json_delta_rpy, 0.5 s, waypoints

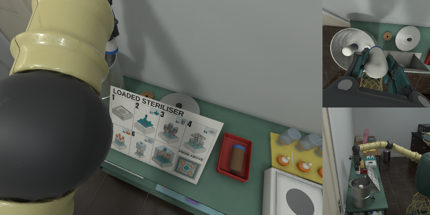R 906 83 404, -1 -1 -100, -9 -100 1, 46. Camera 537 -348 715, 49 28 -83, 49 -87 0

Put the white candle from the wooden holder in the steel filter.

{"arm": {"position": {"x": -38.9, "y": 49.1, "z": 3.5}, "rotation": {"roll": 0.5, "pitch": 0.2, "yaw": 37.3}, "grip": 0.33}}
